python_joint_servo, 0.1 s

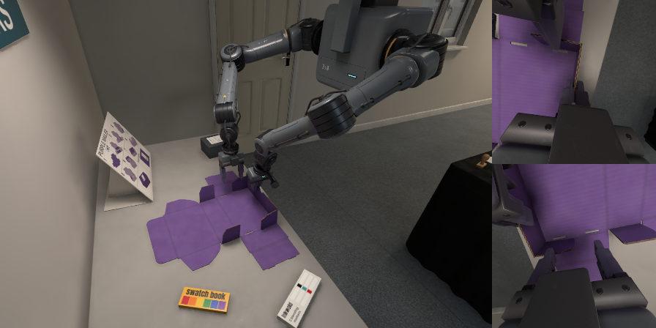R joints 75 25 -114 85 -55 -8 60, 461 -127 86, 0 9 -100, 100 -2 -1, 70. L joints 74 8 -124 85 -34 -7 73, 386 -55 60, -2 -34 -94, -100 2 1, 6. Torso joints 550. Base. Camera 834 718 760, -38 -74 -55, -89 45 2
right.servo_j([1.313, 0.445, -1.986, 1.485, -0.953, -0.139, 1.041])
right.gripper.move(0.070)
left.servo_j([1.289, 0.133, -2.164, 1.486, -0.585, -0.128, 1.281])
left.gripper.move(0.006)
torso.move(0.550)
base.move(0.000, 0.000, 0.000)

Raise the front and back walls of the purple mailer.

right.servo_j([1.342, 0.440, -1.969, 1.474, -0.987, -0.118, 1.039])
right.gripper.move(0.094)
left.servo_j([1.270, 0.129, -2.162, 1.454, -0.586, -0.084, 1.273])
left.gripper.move(0.000)
torso.move(0.549)
